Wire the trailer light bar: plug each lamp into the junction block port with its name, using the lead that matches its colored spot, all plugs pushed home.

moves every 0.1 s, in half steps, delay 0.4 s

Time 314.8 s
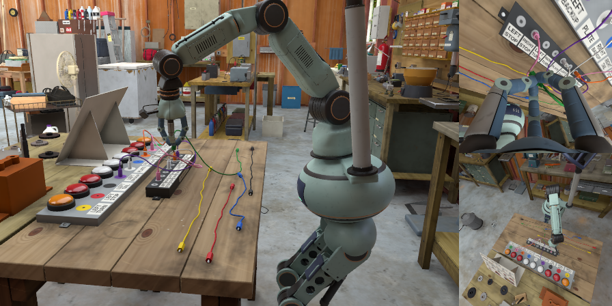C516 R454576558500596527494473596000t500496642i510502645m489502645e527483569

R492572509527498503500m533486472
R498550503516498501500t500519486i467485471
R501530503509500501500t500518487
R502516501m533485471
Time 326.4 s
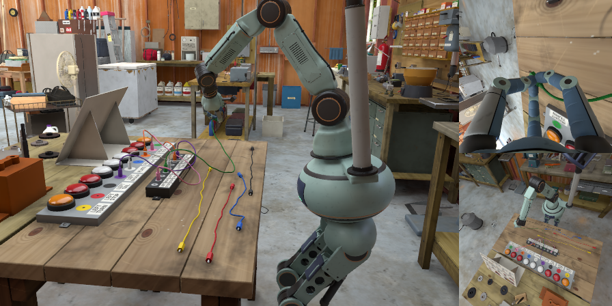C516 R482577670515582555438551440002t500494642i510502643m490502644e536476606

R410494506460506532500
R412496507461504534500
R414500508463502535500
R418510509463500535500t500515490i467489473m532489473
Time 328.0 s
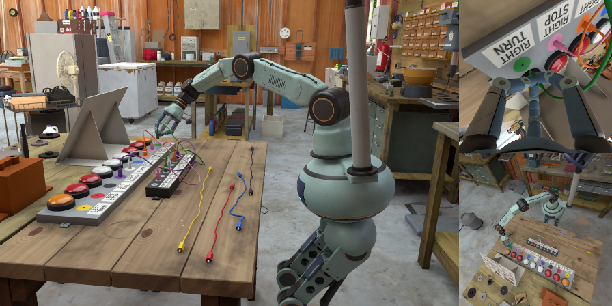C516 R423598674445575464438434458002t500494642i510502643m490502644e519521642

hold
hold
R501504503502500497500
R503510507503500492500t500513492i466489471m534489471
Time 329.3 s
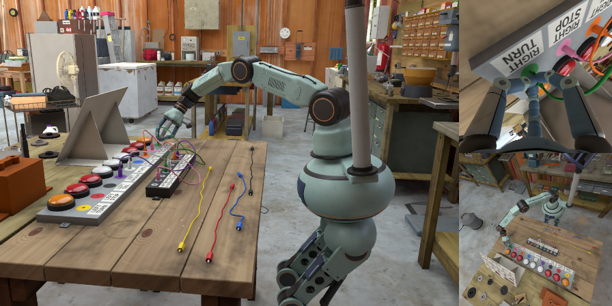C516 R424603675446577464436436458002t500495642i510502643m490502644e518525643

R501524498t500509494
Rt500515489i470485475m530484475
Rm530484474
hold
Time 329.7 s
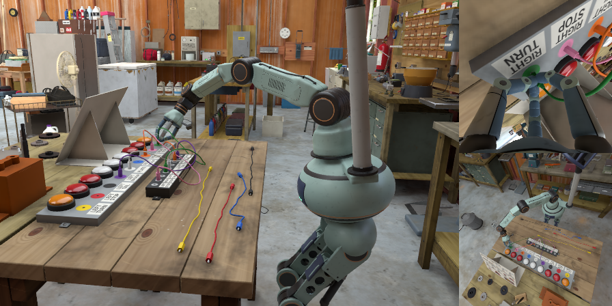C516 R424604675446576465436435458001t500496641i510503644m490503644e518526643

hold
hold
R501508498t500507495i483492489m517491489
R501502498t500499500i499500500m501500500
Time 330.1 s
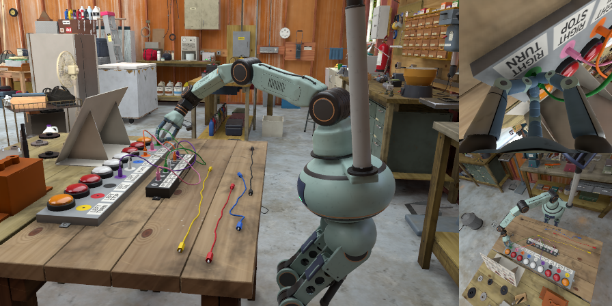C516 R424605675446576465436435458000t500497641i510504644m490504644e518526643

Rt500498500i502501500m498501500
R498502499t500496500i504503500m497503500
R498500499t500491502i506505501m494505501
R500498500t500488504i508507502m493507502
R505492503t500489504i507506502m493507502
R510484507t500492503i503503502m497503502
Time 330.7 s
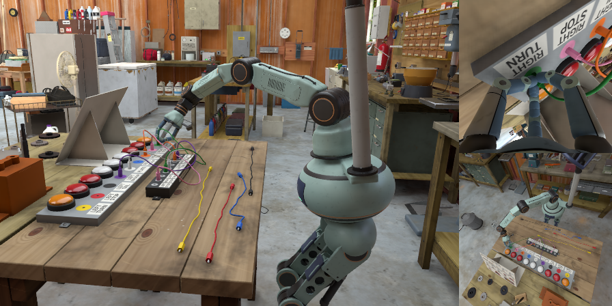C516 R424605675446577464436436458004t500495641i511504644m488504644e518526643

R515474510m499501501
R522468514t500497501
R527462517
R530452520
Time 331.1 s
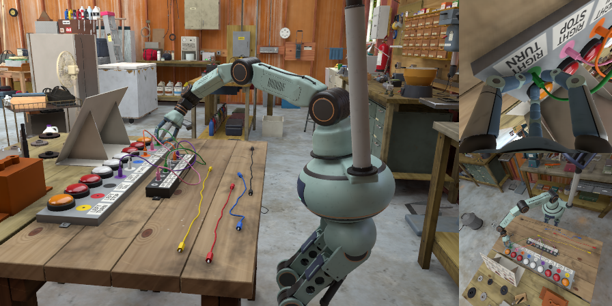C516 R425604676447577464436436458025t500482645i519510645m481511646e518525643

R542428520
R554402520498502499500
R562394507495504497500
R568402494491506492500
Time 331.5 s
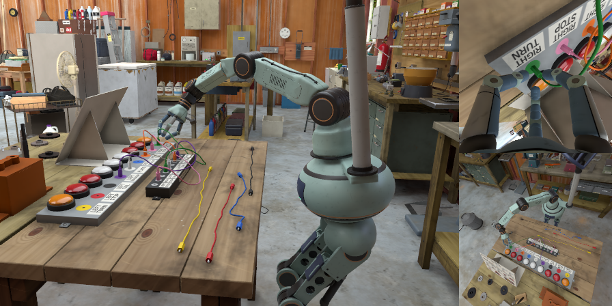C516 R430596679447577465436436458028t500479646i519511647m481511647e522518644

R586426484484512487500
R602458475479516484500
R612480468477518480500
R609496456478520479500
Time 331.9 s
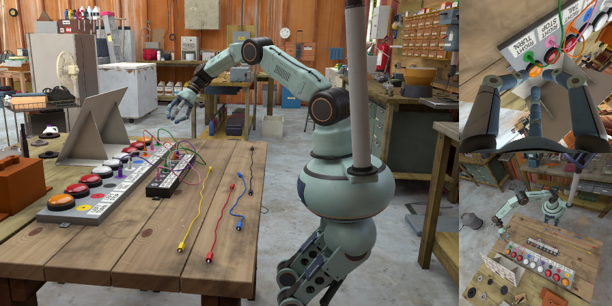C516 R442575681447577464434436462028t500478646i519511647m481511647e532500641

R591504433476522478500
R567508408476522478500
R539512389478520476500
R513514380478520476500
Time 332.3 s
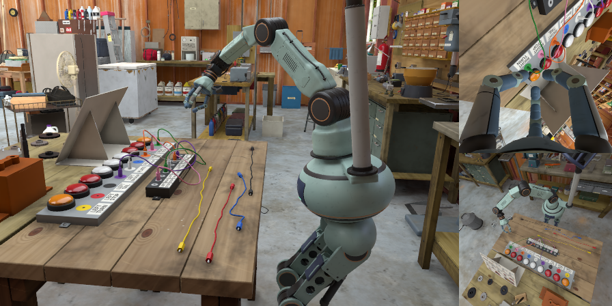C516 R465567675450577460423440481028t500478646i519511647m481511647e543484634

R500514376476520475500
R497514376478520476500
R496514381480520475500
R497514379479522474500
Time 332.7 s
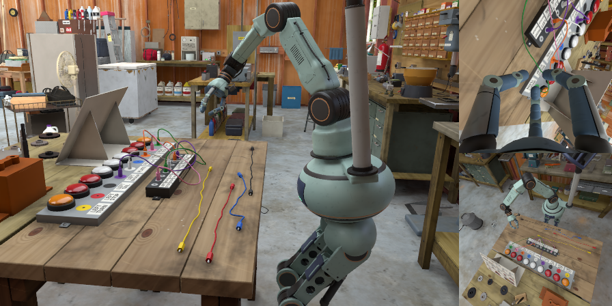C516 R477568657454577455414450501028t500478646i519511647m481511647e548476625

R497512379480522475500
R496512381480520475500
R497514379480520475500
R496514381481520474500
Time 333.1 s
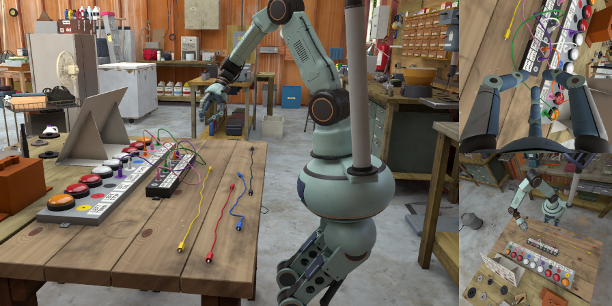C516 R476571630460577449408468523028t500478646i519511647m481511647e549470613

R496512378481520474500
R496512378483520475500
R496512378484522473500
R497512379482522472500
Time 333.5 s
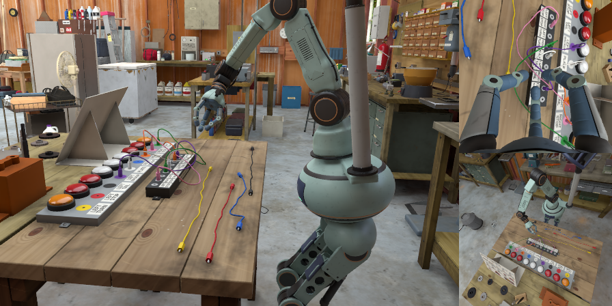C516 R476575599467575443410493544028t500478646i519511647m481511647e549467601

R496512381484520473500
R496514378484520473500
R495514380484520473500
R495514380485520471500
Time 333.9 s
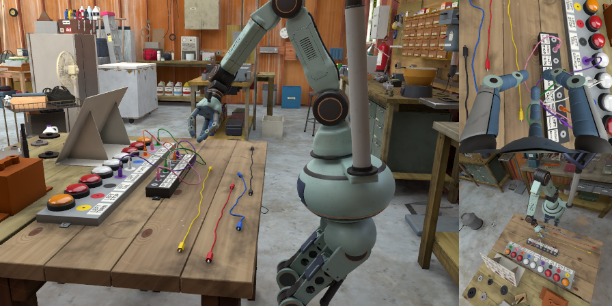C516 R475578572472574439420517557028t500478646i519511647m481511647e548467594

R494514377486520470500
R496514378486520470500
R495512380487520472500
R494512377488520471500
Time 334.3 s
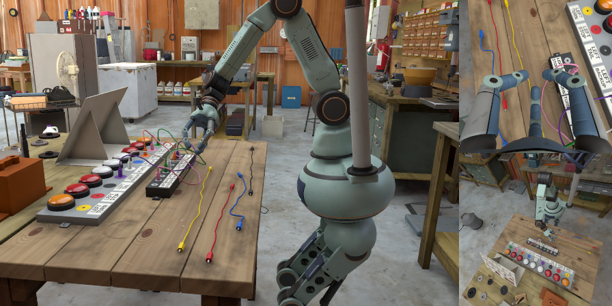C516 R474580549477572435433537565028t500478646i519511647m481511647e544469589

R495514380488518471500
R496518378489518469500
R496526381489518469500
R499534385489518469500
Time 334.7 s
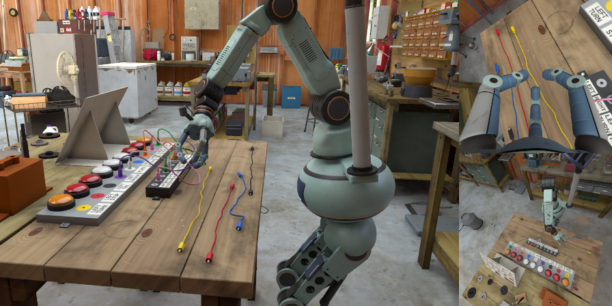C516 R473583518484570430458559569028t500478646i519511647m481511647e536474577

R502548390490518472500
R507556402492516476500
R507550426495512482500
R503536454496508488500
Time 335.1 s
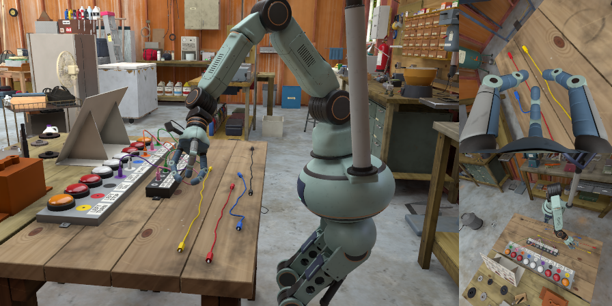C516 R473588491491567427483572568028t500478646i519511647m481511647e529483564

R500520478
hold
hold
hold
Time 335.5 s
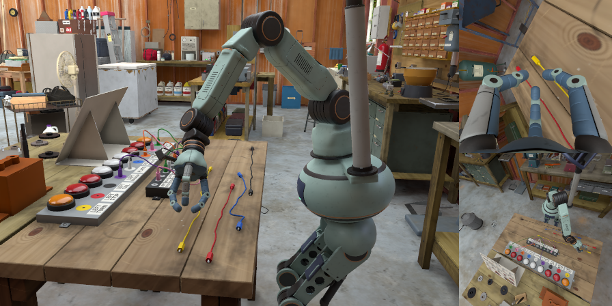C516 R474599473495565424503576565028t500478646i519511647m481511647e523493553

hold
R499506487
R497514472
R497524457500502500500
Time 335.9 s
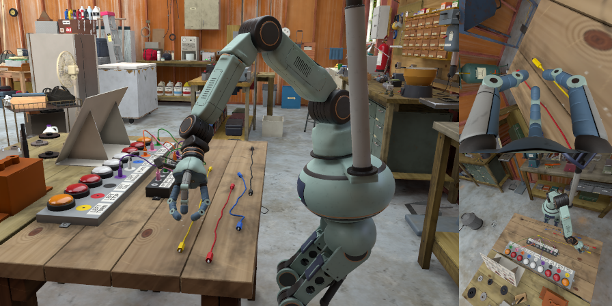C516 R474600471495564424505577564028t500478646i519511647m481511647e523494553

R496530452
R496530459
R497526472
R498522482
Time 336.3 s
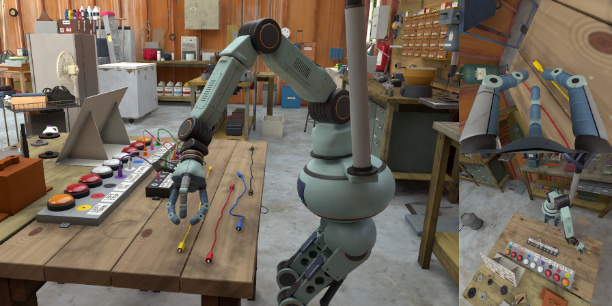C516 R474602467495564424505576564028t500478646i519511647m481511647e522496551

R499520490
R499514494
R499508497
hold
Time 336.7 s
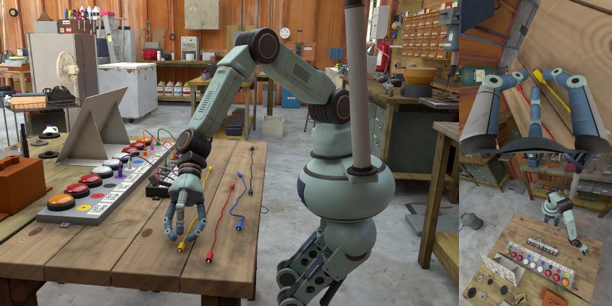C516 R473609459494564424505576564028t500478646i519511647m481511647e520504544

hold
R501504498t500504500i496498500m504498500
R501508498
R501512498t500504500i496499500m504498500
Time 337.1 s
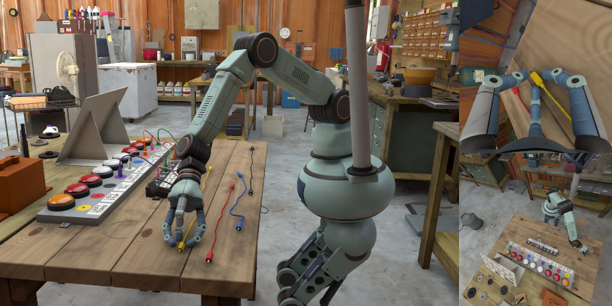C516 R473611458494564424505577564028t500478646i519510646m481511647e520506543

R501512498t500504500i496499500m504499500
R501512498t500506497i491498496m509497496
R499512497t500516492i479491488m521491488
Rt500524485i470487477m530486477
R500506500t500519488
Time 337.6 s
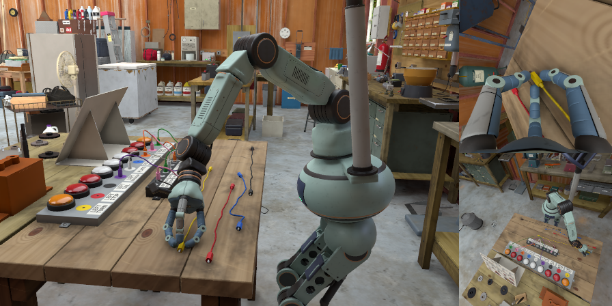C516 R473612458494564424505577564018t500483646i515506646m485506646e519507543

Rt500514492i476492484m525492484
Rt500512493i477492485m523493485
Rt500515491i474491482m526492482
R500508500t500518488i471489477m530490477
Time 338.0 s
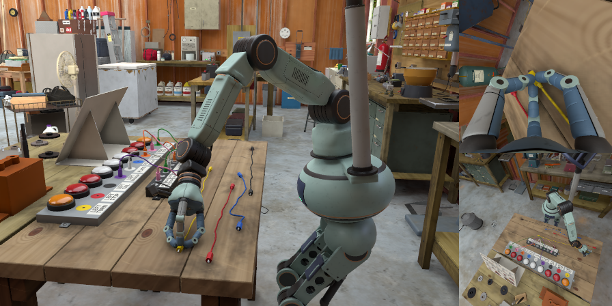C516 R473613457494564423505577564003t500492642i510501643m490500643e519507542

R500510500i470489476m530490476
Rt500519487
Rm531490476
R499502502
R498492506502498501500
R497472512502494504500
R492446519502490504500t500516489i469487474m531488474
R486424536506486506500
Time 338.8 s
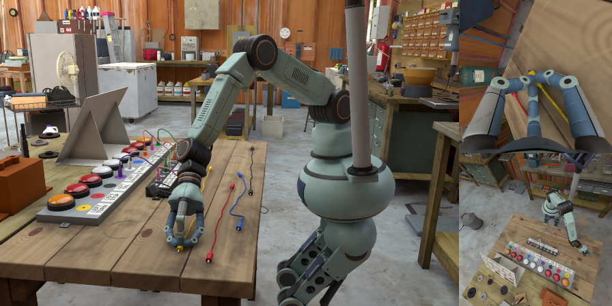C516 R473613457494564423505577564003t500493642i510501643m490500643e519507543

R481414552509484508500
R479418570513482509500
R473432585520484510500
R472452594525486509500t500515490m532489474
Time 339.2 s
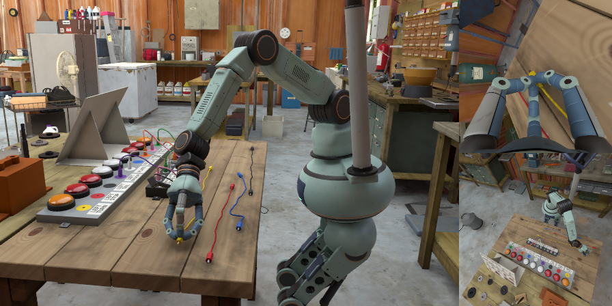C516 R472605461496565424499576565002t500494641i510502643m490501643e521500548

R471468600529488507500
R470476602532490506500
R470478602535492508500
R472480601538492508500
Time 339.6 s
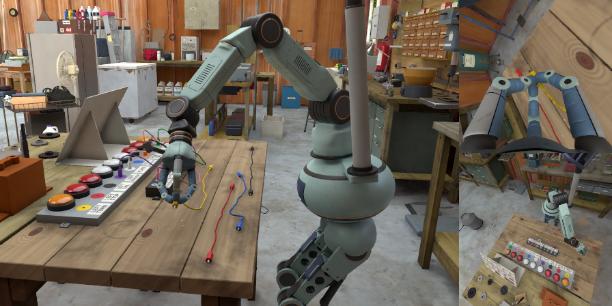C516 R467588477500573432486567573002t500494641i510502643m490501643e525489558

R473480597539494509500i468488473m532490473
R473480592543496511500
R476480592546498511500
R477482587543500511500
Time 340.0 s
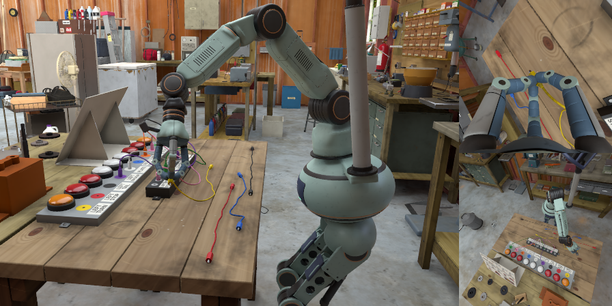C516 R461583500499587452477547585002t500494641i510502643m490501643e528484565

R477484587545500512500
R478484586546502513500
R480486582546502513500
R481494581547502512500t500514491m533490473
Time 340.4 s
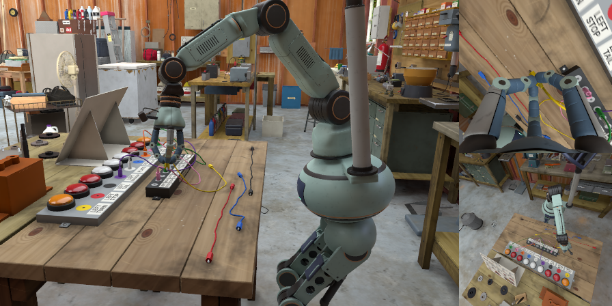C516 R455579522493598480473517595002t500494641i510502643m490501643e531480567

R480506578547502512500
R480528568548498510500
R483550556548496507500
R489570538544492505500t500513491i467488472
